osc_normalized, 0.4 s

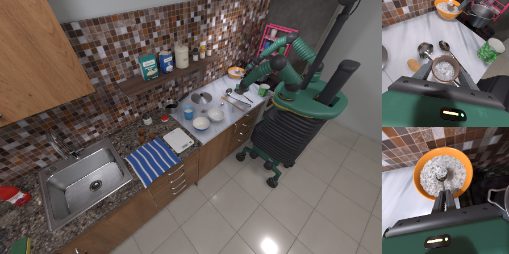R 687 -149 303, 57 4 -82, 7 -100 0, 7. L 438 250 351, 42 -57 -71, -81 -59 0, 72. Base. Camera -248 1422 1218, 53 -43 -73, -64 -76 -2

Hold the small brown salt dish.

[-0.109, -0.006, 0.063, 0.018, -0.189, -0.010, 1.00, 0.286, -0.538, 0.036, -0.001, 0.004, -0.134, -0.13, 0.000, 0.000, 0.000]
